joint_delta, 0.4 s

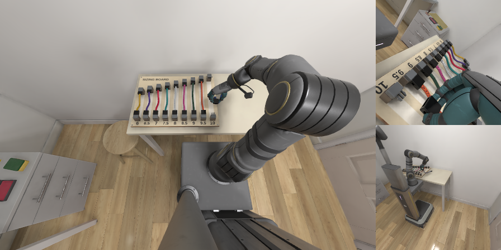R joints 46 6 32 121 36 68 -121, 365 19 899, 0 0 -100, 2 100 0, 21, tips 13 22 104, 17 55 105, 3 55 105. Torso joints 466. Base. Head 0 66. Camera -1 159 1415, 41 0 -91, 0 -100 0

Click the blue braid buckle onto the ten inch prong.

R487547502560493424431485t502519494i500488496m500493497
